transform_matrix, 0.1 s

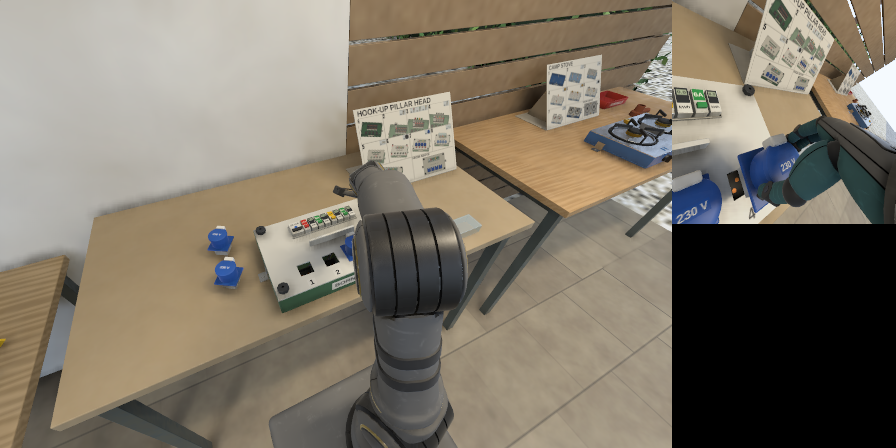R 452 -209 155, 0 0 -100, 50 -87 0, 44, tips 13 11 105, 18 67 105, 3 67 105. Base. Camera 14 124 666, 65 -30 -70, -43 -90 0
matrix: 0.869 0.495 -0.002 0.452 0.495 -0.869 0.003 -0.209 0.000 -0.004 -1.000 0.155; gripper: 0.044; thumb: 0.013 0.011 0.105; index: 0.018 0.067 0.105; middle: 0.003 0.067 0.105
base: 0.000 0.000 0.000

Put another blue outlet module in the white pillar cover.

matrix: 0.869 0.495 0.001 0.451 0.495 -0.869 0.003 -0.209 0.002 -0.002 -1.000 0.132; gripper: 0.029; thumb: 0.016 0.045 0.094; index: 0.017 0.044 0.099; middle: 0.004 0.055 0.102
